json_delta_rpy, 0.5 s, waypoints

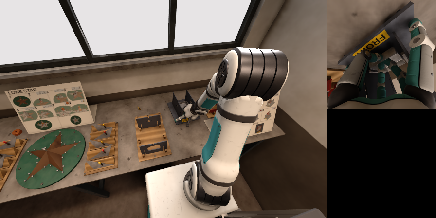R 520 -125 44, 51 3 -86, 86 5 51, 1, tips 0 -7 142, 91 -28 145, 6 7 144, -6 7 143, -90 -28 145. Base. Camera 16 168 750, 63 -15 -76, -23 -97 0

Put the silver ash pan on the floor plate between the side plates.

{"arm": {"position": {"x": 0.1, "y": 0.5, "z": -3.2}, "rotation": {"roll": 0.1, "pitch": -0.1, "yaw": 0.1}, "grip": 0.00, "thumb": {"thumb_x": 1.0, "thumb_y": 9.0, "thumb_z": -5.0}, "index": {"index_x": -1.2, "index_y": -1.1, "index_z": 0.4}, "middle": {"middle_x": -11.0, "middle_y": -12.0, "middle_z": -11.0}, "ring": {"ring_x": 11.0, "ring_y": -14.0, "ring_z": -12.0}, "little": {"little_x": 0.8, "little_y": -1.4, "little_z": 0.2}}, "base": {"forward": -0.1, "left": 0.0, "turn_left": 0.0}}
